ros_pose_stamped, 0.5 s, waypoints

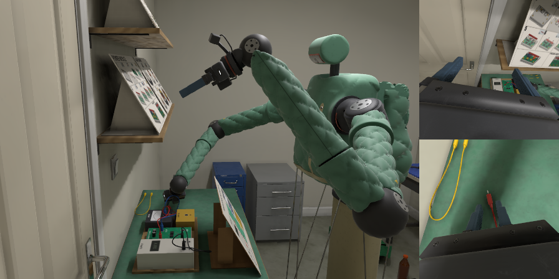R 716 -440 50, 10 -68 -73, -99 -14 0, 30. L 767 339 723, 78 -37 -50, -40 -91 4, 110. Base. Camera 957 1260 793, -26 -94 -22, -97 26 0
right_pose: {position: {x: 0.7161, y: -0.4398, z: 0.0502}, orientation: {x: 0.704, y: -0.608, z: 0.277, w: 0.241}}
right_gripper: {position: 0.0296}
left_pose: {position: {x: 0.7670, y: 0.3387, z: 0.7228}, orientation: {x: 0.851, y: -0.168, z: 0.483, w: 0.121}}
left_gripper: {position: 0.1100}
base: {forward: 0.0000, left: 0.0000, turn_left: 0.000}

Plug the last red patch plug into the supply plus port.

right_pose: {position: {x: 0.7189, y: -0.4680, z: 0.0211}, orientation: {x: 0.713, y: -0.586, z: 0.297, w: 0.244}}
left_pose: {position: {x: 0.7670, y: 0.3385, z: 0.7228}, orientation: {x: 0.851, y: -0.168, z: 0.483, w: 0.121}}
base: {forward: -0.0001, left: 0.0000, turn_left: 0.000}
